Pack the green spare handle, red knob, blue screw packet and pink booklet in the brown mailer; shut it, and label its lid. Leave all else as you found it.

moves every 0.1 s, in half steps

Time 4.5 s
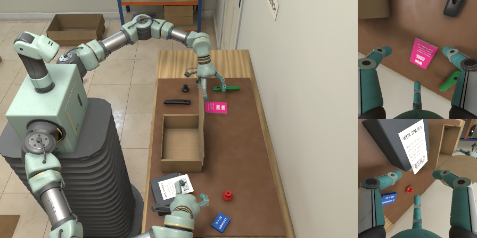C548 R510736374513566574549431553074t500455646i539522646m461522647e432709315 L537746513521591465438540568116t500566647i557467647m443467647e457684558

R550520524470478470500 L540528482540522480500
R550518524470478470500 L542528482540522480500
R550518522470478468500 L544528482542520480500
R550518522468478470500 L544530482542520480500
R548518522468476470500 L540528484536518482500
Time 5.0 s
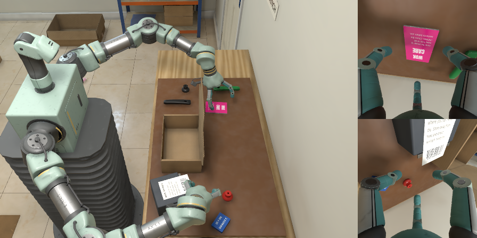C548 R521741378517578560524437574074t500455646i539522646m461522647e443708321 L546753510530595489455525586116t500566647i557467647m443467647e464681546

R546516524468476470500 L532522488530514484500
R546516524470476470500 L518514494518508490500
R546514524470478470500 L506506498510504494500
R548516524470478470500
R550516522470478470500
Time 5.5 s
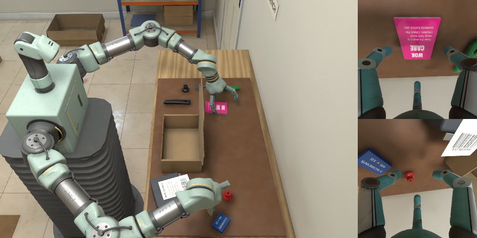C548 R532745382526585546498453588074t500455646i539522646m461522647e450706328 L550755509535593497461518590116t500566647i557467647m443467647e467681541

R552516522470478470500
R552516522470478470500 L498496500
R548514520472480472500
R538510518478484478500
R522506512486490486500
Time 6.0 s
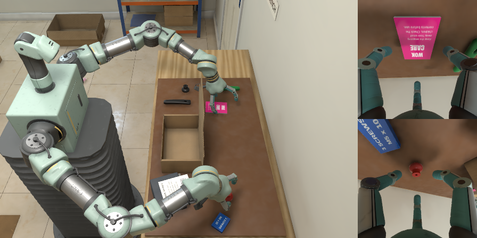C548 R542749386536587534478473594074t500455646i539522646m461522647e457705335 L550755509535593497461518590116t500566647i557467647m443467647e467681540

hold
R500498502
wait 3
L496498502
R496494502 L494496502
hold
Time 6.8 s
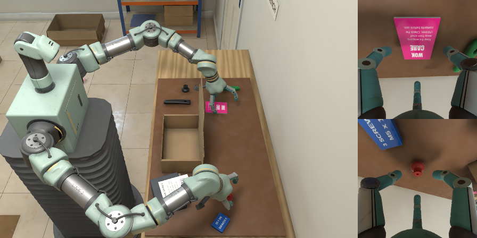C548 R543749386537587533476475594074t500455646i539522646m461522647e457706336 L550755509535593497461518590116t500566647i557467647m443467647e467681541

hold
R496496500
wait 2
R500518504t500508500i493496500m508496499 L498510500t500490500i493504500m507504500
R504536508t500512500i490494500m511494499 L498522500t500486500i490506500m510506500
R508550510t500512500i490494500m511494500 L500530500i490506500m510506500
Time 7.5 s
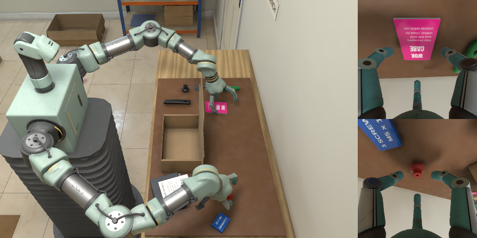C548 R543751387537587533476475594062t500461647i534519646m466519646e458707336 L550757509535593497461518590103t500558647i552470647m448470647e467682541

R508546510t500512500i490495500m510494500 L500528500i490506500m510506500
R506538508t500512500i490495500m510494500 L498522500t500498500i490506500m510506500
R504526506500500498500t500512500i490495500m510494500 L496516500t500497500i490506500m510506500
R500514504t500512500i490494500m510494500 L494508500t500495500i496503500m504503500
Rt500512500i490494500m510494500 Lt500497500i496503500m504503500
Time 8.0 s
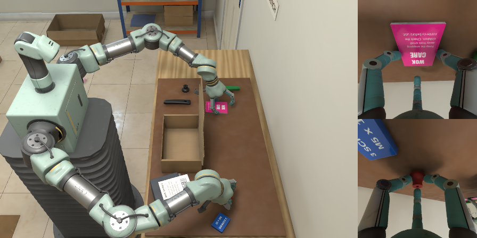C548 R545759388538587533476475594028t500480647i520512647m481511647e458711338 L550761509536593497461518590079t500551647i540476647m462478647e468685540

Rt500502500i495497500m502499500 L494504502t500499500i498502500m502501500
Rt500503497i496497497m505497497 L494504502t500496500i494505499m506503499
Rt500506496i492494495m509495495 L492506502t500495500i493506499m507503499
Rt500507496m510495495 Lt500493500i492507499m507504499
L490506502i492507499m505503499
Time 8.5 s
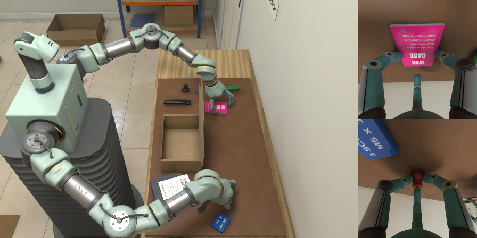C548 R545759388538586533476475594026t500480647i519512647m481510647e459711339 L550761509536593497461518590071t500549647i537476646m468481646e468685541

Li493507499
L492506500
hold
hold
L494504500
L492494500
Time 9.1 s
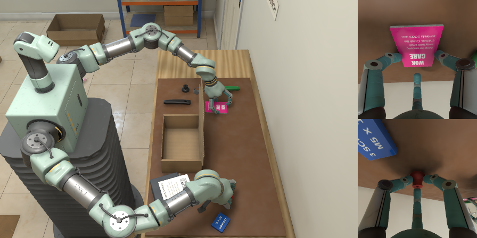C548 R545759388538587533476475594026t500480647i519512647m481510647e459711339 L549761509536593497461517591067t500548647i535475646m471483645e468685541

L490478502
L490454502i495509499
L490432502t500495499i494507499m502501500
R498500500 L488422500t500495499
R498498500 L488424500
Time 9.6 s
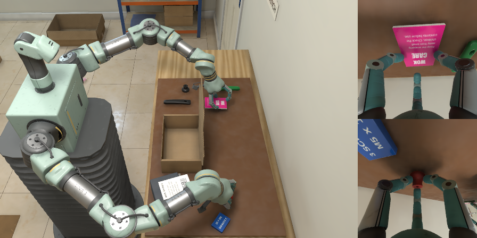C548 R545759388538587533476475594026t500480647i519512647m481510647e458711339 L548754509536593497461518590064t500547647i533478646m472484645e466679543

R496486498 L490446500
R494472498 L494470500
R492450496
R490432494t500502500i496498499m504498499
R488420492i497499499
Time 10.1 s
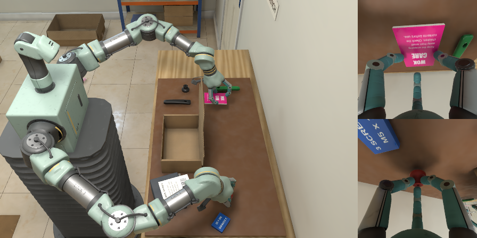C548 R545755388538587533476475594016t500485644i515508645m486508645e458708337 L547746509535593497461518590063t500547646i533478646m473484645e464675543

R486422492
R490444494m504498498
hold
hold
hold
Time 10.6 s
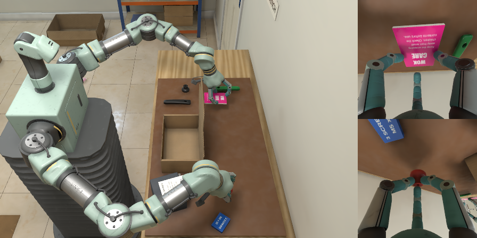C548 R543743386538587533476475594016t500485645i515508645m486508646e458703336 L547746509536593497461518590063t500547646i533478646m473484645e464675543

hold
Rt500503499m504497498
Ri496499498 L482494506500504500500
Rm504497497 L458492514500512500500
L426486520500520500500
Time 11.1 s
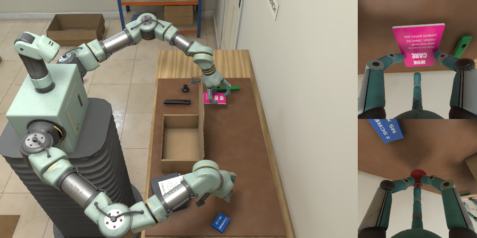C548 R543744386538587533476475594015t500485645i515508645m486508646e458703336 L545746510535593497463518591063t500547646i533478646m473484645e463675546

R496496502m505497497 L396480522500528498500
Rt500503498 L374472514498532498500e426472586
L366466502498534498500
L366460488500534498500
L368458474500534500500
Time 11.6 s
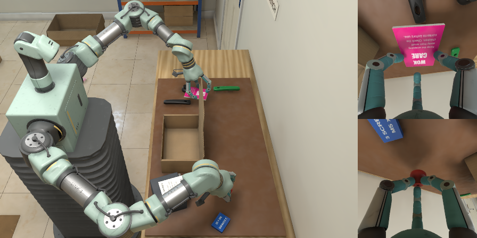C548 R543743387538587533476475594015t500486645i515508645m486508645e458703336 L521741512536593488484519597063t500547646i533478646m473484645e448669563

L380458458502536502500
L400458440502538504500
L428466416504542504500
L460474390504540504500e542470448
L484484372504540504500e566470422
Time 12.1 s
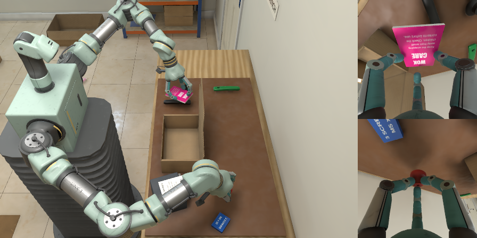C548 R543743387538587533476475594015t500486645i515508645m486508645e458703336 L502733499530593481511517598063t500547646i533478646m473484645e443664565

L498488362502538504500e576476406
Rm506497497 L502492360500536504500e576484400
L502494362500536502500
L502498364500536502500
L504502364500536502500
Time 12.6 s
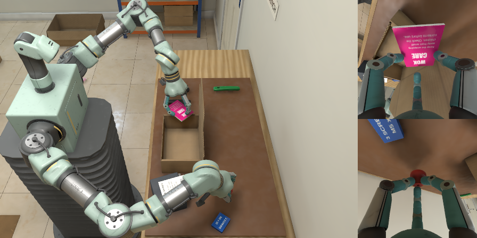C548 R543744386538587533476475594015t500486645i515508645m486508645e458703336 L502732472523594476533516593063t500547646i533478646m473484645e458660545

L506514366498538502500
L508528368496540500500
Ri496499499m506496497 L508550382496540498500
L508576400494538498500
L508592426494532498500
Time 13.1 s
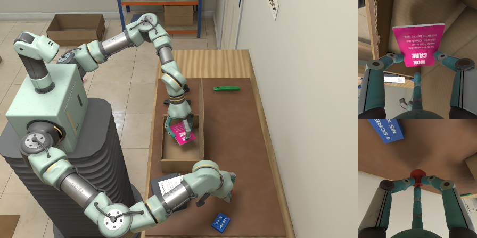C548 R543744386538587533476475594016t500486645i515509645m486508645e458703336 L504740443514594469560517578063t500547646i533478646m473484645e470667524

L506598454496524498500
L502588476498514498500
L500574490498508498500
L496552496
L496528500
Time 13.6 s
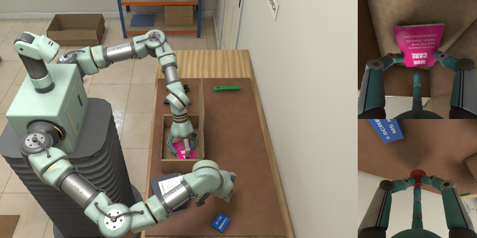C548 R543744386538587533476475594016t500486645i515509645m486508645e458703336 L505758436510593466569518570063t500547646i533478646m473484645e474680519

hold
hold
L498498502
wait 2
Rt500502499 Lt500498500i500503500m495497501
Lt500505500i509498500m486492501
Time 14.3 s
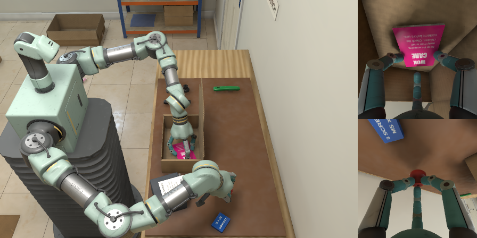C548 R543744386538587533476475594016t500486645i515509645m486508645e458703336 L505759436510593466569518570063t500547646i533478646m473484645e475681518

Lt500509500i515495500m480489501
Lt500509500i514493500m483490501
Li509495500
Rm506497496
hold
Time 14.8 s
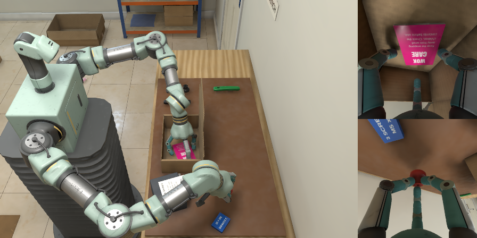C548 R543744386538587533476475594016t500485645i515509645m486508645e458703336 L505759436510593466569518570095t500556647i548472647m452472647e475681518

hold
L498496502
hold
hold
L496492502
Rm507497497 L496474504e498482496
